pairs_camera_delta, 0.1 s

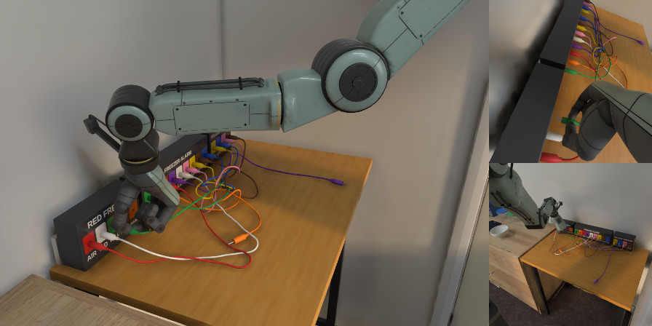R -217 136 790, -42 90 14, 55 12 83, 0, tips 21 43 129, 25 67 131, 8 54 76, -14 52 68. Camera 494, 0 -91 -41

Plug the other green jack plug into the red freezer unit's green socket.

position x=-4 y=+0 z=+1 rotation rx=+0.0 ry=+1.1 rz=+0.0 thumb thumb_x=+2 thumb_y=+11 thumb_z=-6 index index_x=+2 index_y=-11 index_z=-6 middle middle_x=+0 middle_y=+0 middle_z=+0 ring ring_x=+0 ring_y=+0 ring_z=+0
